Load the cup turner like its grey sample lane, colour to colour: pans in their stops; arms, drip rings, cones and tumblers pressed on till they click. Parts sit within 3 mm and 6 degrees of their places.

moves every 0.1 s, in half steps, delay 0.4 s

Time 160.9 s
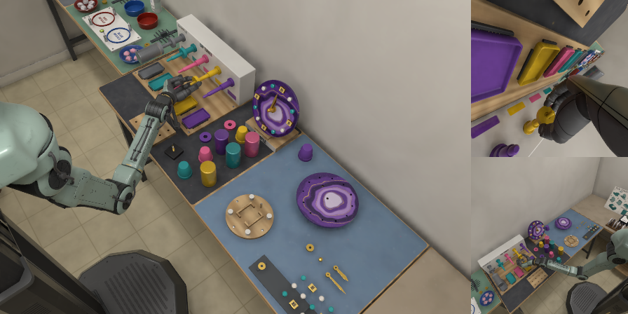C556 R464777533578502563443542570037t519526648i531582650m508582650r487551568e408770398

R524500518i496472490
R528500519t509552478i496474491
R528498519
R527500518
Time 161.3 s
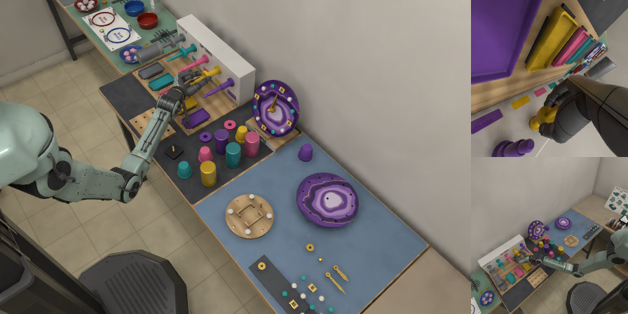C556 R472777539578502562443542570036t518527648i531582650m507582649r486552568e412766405

R527500518
hold
R526500515
R518500509
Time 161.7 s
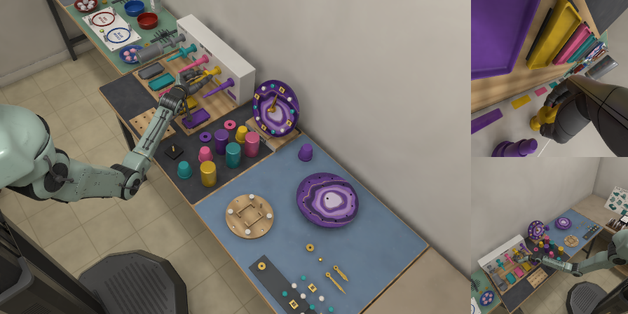C556 R473777540578502563442543570035t516526648i531580649m507580648r486552568e413765406

R507500500
R502500497
R498500496
R499500494
hold
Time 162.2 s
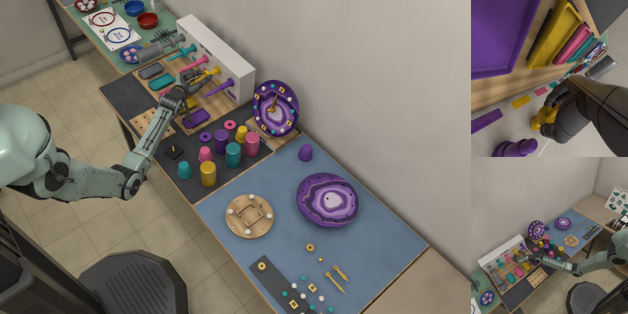C556 R473777540578502563442542570035t516527648i531581649m507581649r486552568e413766405

R499500494
R498500496
hold
Rt506540487i497480494m500482493
R498500496t502514497i499493498m500494498
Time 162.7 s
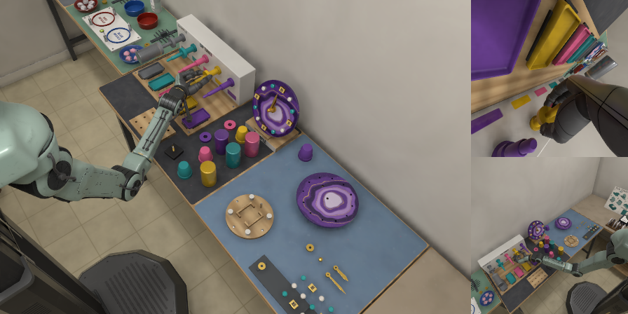C556 R473777540578502563442542570035t516527648i531581650m507581649r486552568e413766405

R499500494t500499500i500501500m499500500
Rm500501500
hold
Rt500500499i499500500m501500500
Rt500498500i500502500m500502500
Rt501494500i500506500m500506500r500499503
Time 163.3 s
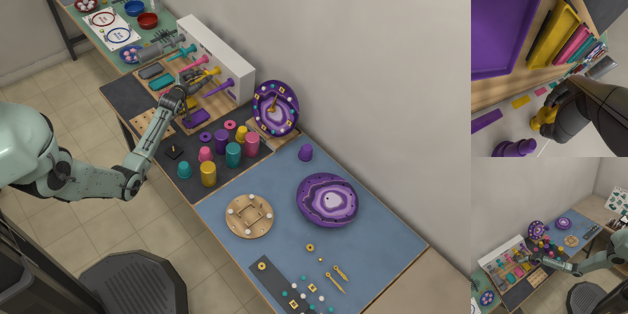C556 R473777540578502563442543570039t516525649i531583650m507582649r486552568e412766405

Rt503493500i500511499m500511499r500499506
Rt503494500i500511500m501512500r500499506
Rt502497500i500505500m501506500r500499506
Rm501501500r501498505
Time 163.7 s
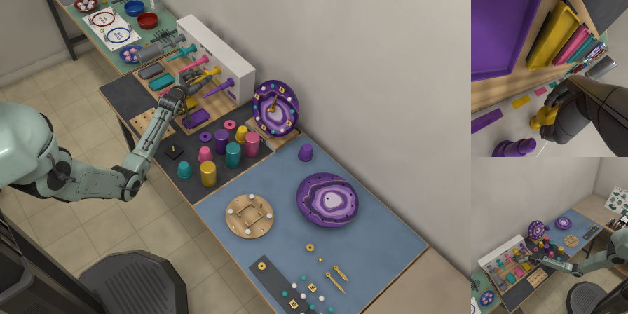C556 R472777539578502563443542570045t516522648i531586650m507586650r486552568e412766405

R498500499t501500500m500498500r501498505
R487500490t501501500
R472500481499500502500
R458500469
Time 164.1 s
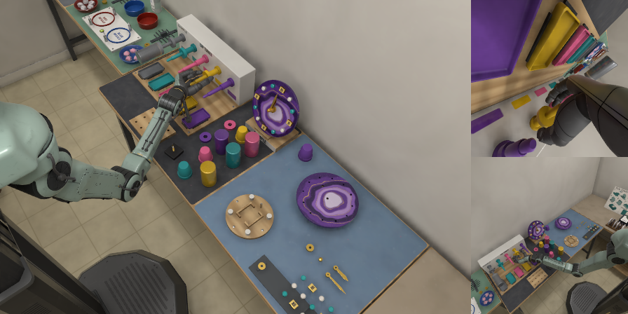C556 R472777539578502563443542570060t519517648i531595650m508596649r486550577e412766405

R452496464502500501500
R463484472501502506500
R485466486499504514500
R507442498498508529500
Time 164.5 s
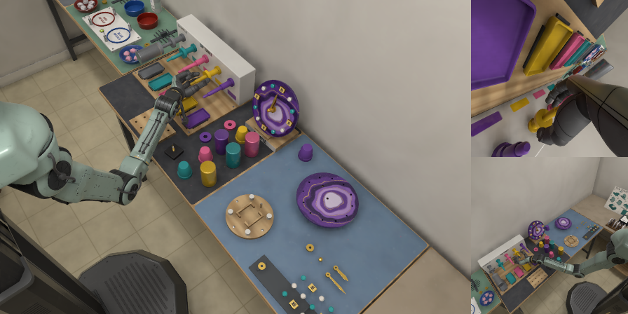C556 R467777535578503563442542570058t519517648i531595650m508594649r487548580e409769400

R526424502497512538500
R542420497493514542500
R552424487488516546500
R558438476485518546500
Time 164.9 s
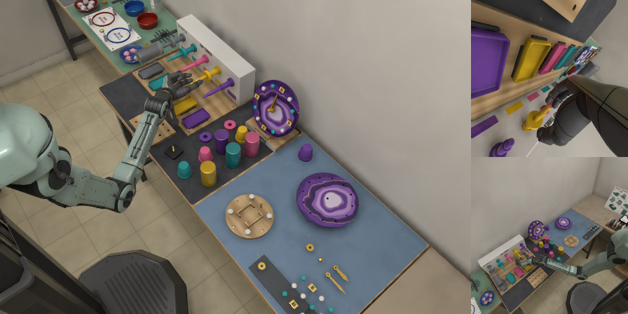C556 R462770531579512560440535572058t520517648i531595650m508594649r487548580e408770398

R562456467481520546500
R567476457479520544500
R567492450479522542500
R564510445479522542500
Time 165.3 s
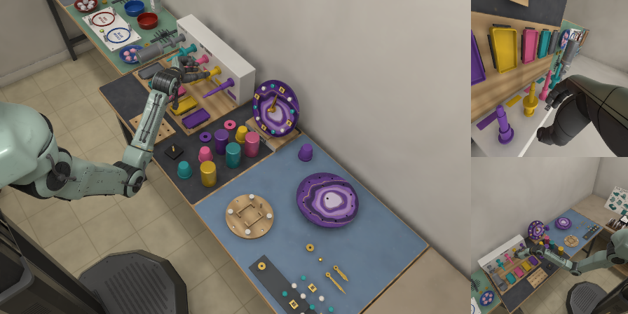C556 R473756528576543549439521577058t520517648i531595650m508594649r487548580e418762411

R561524445478522543500
R557542448479522544500
R550554450482524544500
R542566454486524542500
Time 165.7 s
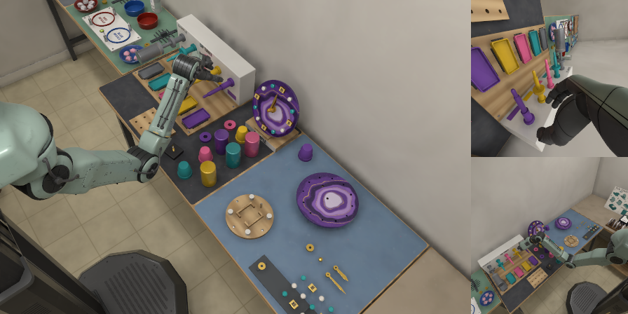C556 R486755516563572528446514583058t520517648i531595650m508594649r487548580e431753417

R536572459489524542500
R527578468492526544500
R519582474496526542500
R512580481498524536500
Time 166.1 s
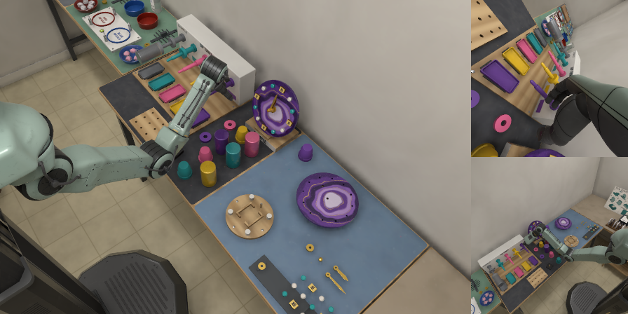C556 R496765505541591510456510589058t520517648i531595650m508594649r487548580e440749417

R506574489500522530500
R501556496502514517500
R500538497502504504500
R500518500
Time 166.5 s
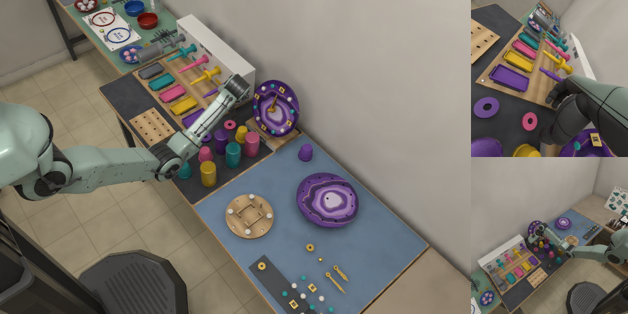C556 R500786497507600499474503596058t520517648i531595650m508594649r487548580e448747412

hold
hold
R498500499500500500500
hold
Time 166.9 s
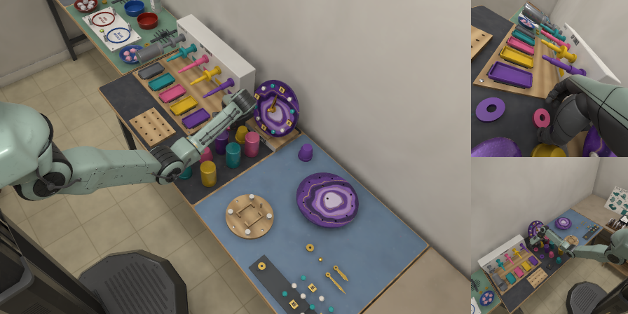C556 R499795497499600500480500598058t520517648i531595650m508594649r487548580e448747410

R500500500
hold
hold
R499514502
R499526502
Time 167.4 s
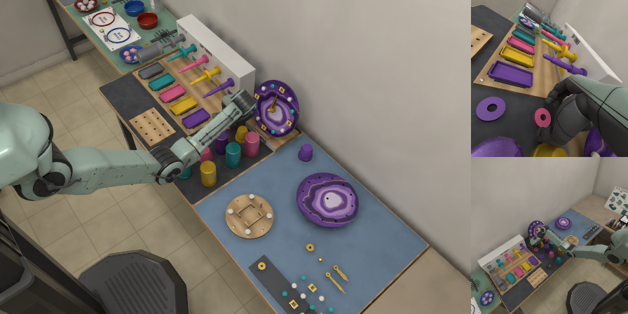C556 R499795497499600500480500598058t520517648i531595650m508594649r487548580e448748410

R499530502
R500524500
R500514500
hold
hold
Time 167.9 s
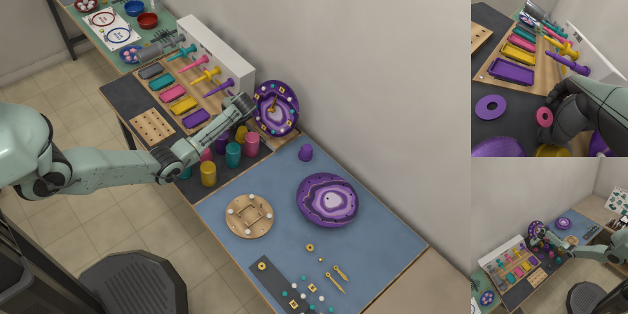C556 R499799497499600500480500598058t520517648i531595650m508594649r487548580e448748410

Rt500503500i500497500m500497500
Rt500507500i500493500m500494500
Rt500510500i500490500m500491500
Rt500512500i500488500m500490500
Rt500511500i500489500m500489500
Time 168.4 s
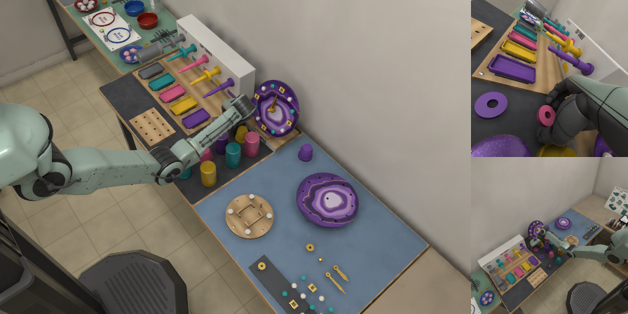C556 R499801497499600500480500598058t520517648i531595650m508594649r487548580e448748410

Rt500507500i500489500m500489500
Rt500506498i499499499m500500499r500500499
Rt501514497i498498498m500499498r500500497
R500504497t502521495i498496498m500497497r500500496
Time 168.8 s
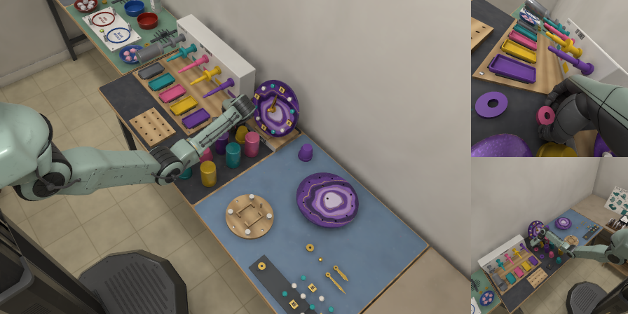C556 R499801497500600500480500598041t520524649i531583650m508583650r487548580e448748410

Rt502518497m500494498
R500494500t502518497i499490499m500491498r500500497
R500476503t501517497i499490498r500500497
R500452503r500500497
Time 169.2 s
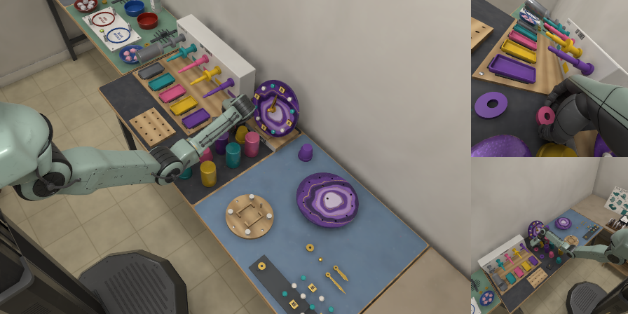C556 R499801497500600500480500598039t519525648i531584650m508584649r487548577e448748410

R498432503500496497500r500501497
R491416506498490489500r500501497
R482402511497484478500
R468398519497478468500r500501497
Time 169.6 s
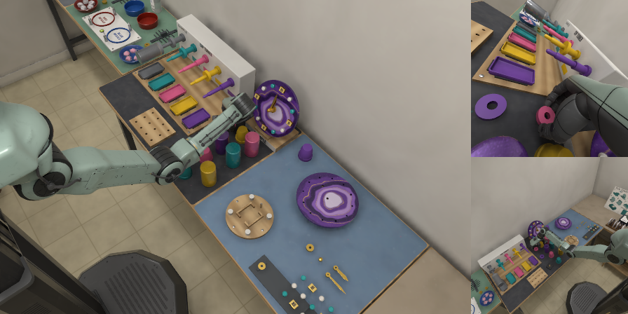C556 R499795497500600500480500598039t520525649i531583650m508583650r487548573e448748411

R454402528497472460500
R440416537500470457500
R429434545504472455500r499502499
R420452550505472454500
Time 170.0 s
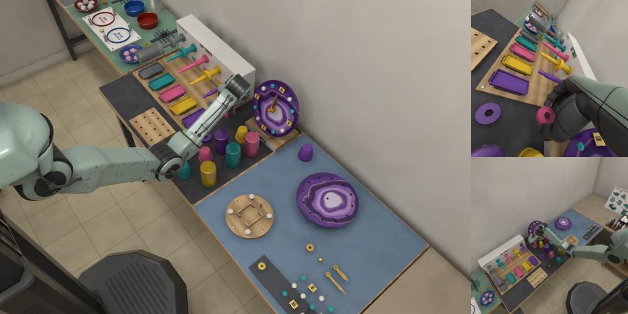C556 R496775500516599500469505595039t519525649i531583650m508583650r487550570e446746415

R413468553506474455500
R408484553509476454500
R404500551510476453500
R404512548510476453500
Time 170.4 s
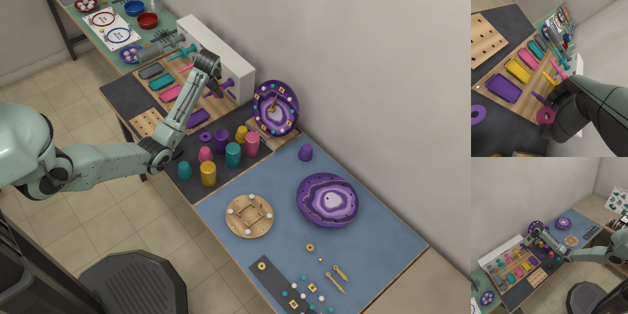C556 R482759509548588508453517586039t519525649i531583650m508583650r486552568e434749421

R406522542512476454500
R410532537513476452500
R416540529513478452500
R420546523512476454500
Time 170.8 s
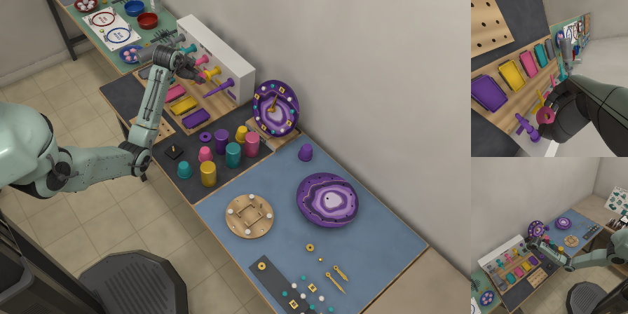C556 R463757522572565525446530579039t519525649i531583650m508583650r486552568e416756420

R426552519510474453500
R438554519510476457500
R456554519508478463500
R478546523504480471500
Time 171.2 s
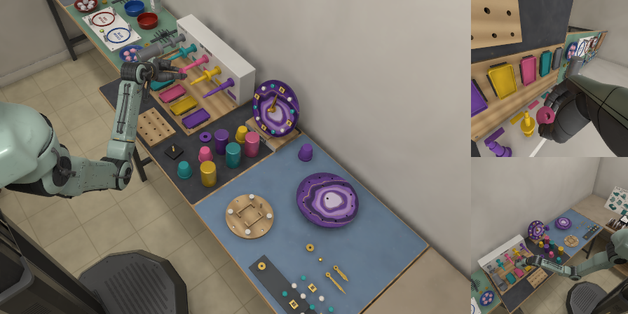C556 R444764530584533543446543572039t519525649i531583650m508583650r486552568e402766409

R502536527503486480500
R521522528501492488500
R528510526501496496500
R522502517
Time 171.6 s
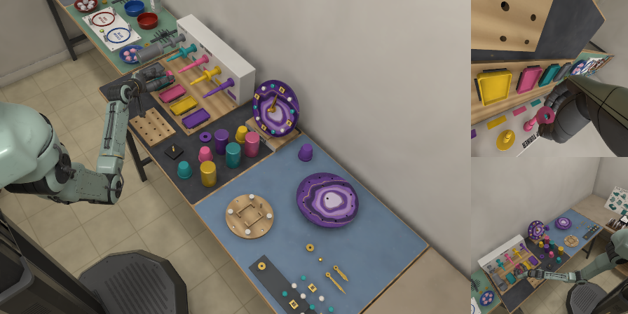C556 R434774535581505558449555566039t519525649i531583650m508583650r486552568e397770401

R510500507
hold
hold
hold
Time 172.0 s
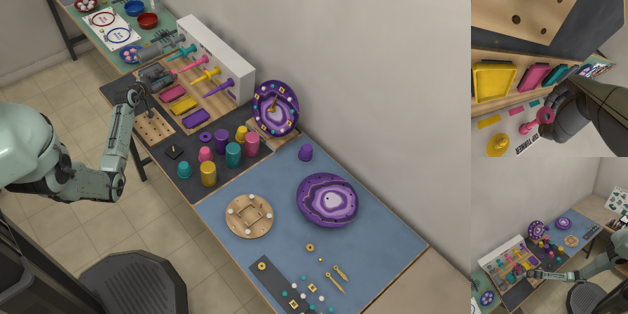C556 R438777541579500561450557565039t519525649i531583650m508583650r486552568e399768404

hold
R510500507500498500500
R516502515500496500500
R520502520
R523500520
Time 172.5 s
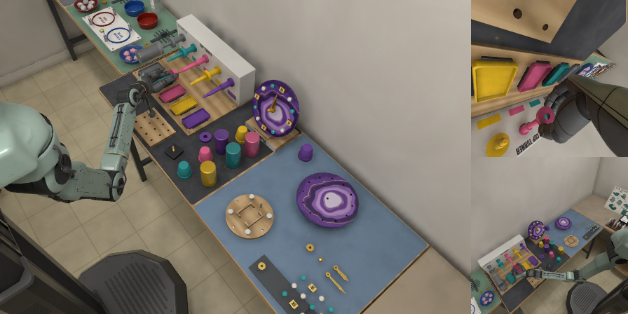C556 R438777541579501561450557565039t519525649i531583650m508583650r486552568e399768404

R526498519
R526500519
R520500517
R514500511
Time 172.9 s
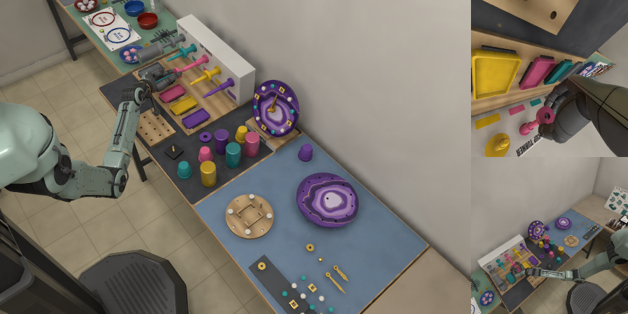C556 R443777545578500562449557564039t519525649i531583650m508583650r486552568e401766408

R508500506
hold
hold
hold
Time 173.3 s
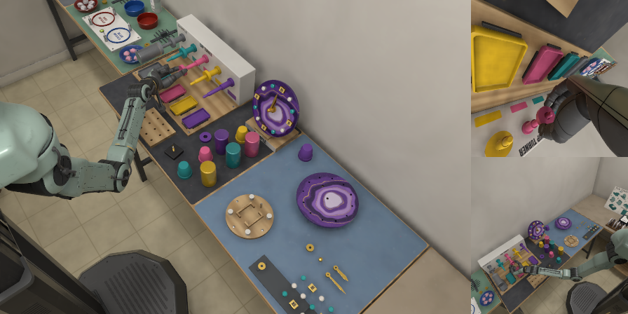C556 R447777549578500562449557564039t519525649i531583650m508583650r486552568e403764411

R516498512t503530492i499485496m499485494r500499501
R532498524t505546483i497477493m499477490
R545500534t506550480i497475492m499476489
R547500538t506551479i496473491m499474489r500500499
R542500531
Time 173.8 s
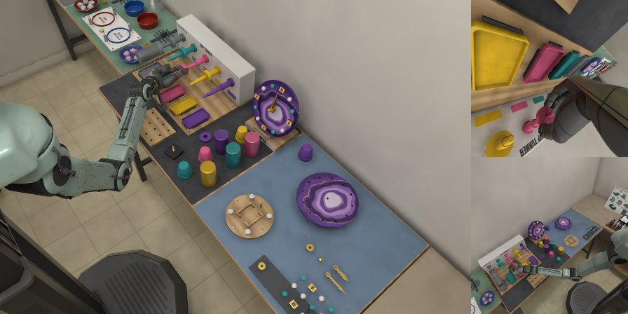C556 R449777550578500562449557564038t519526649i531583650m508583650r486552568e404763413

R530500523
R524500518
R529500522
R529500522
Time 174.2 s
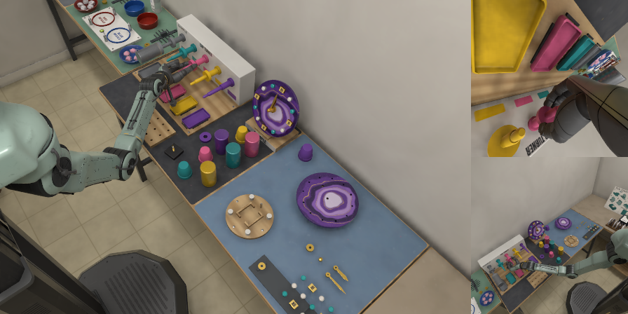C556 R458777557578500562449557564037t520527648i531582650m508583649r486551568e408758421

R530500520
hold
Rt506552478m499476491
R527498518
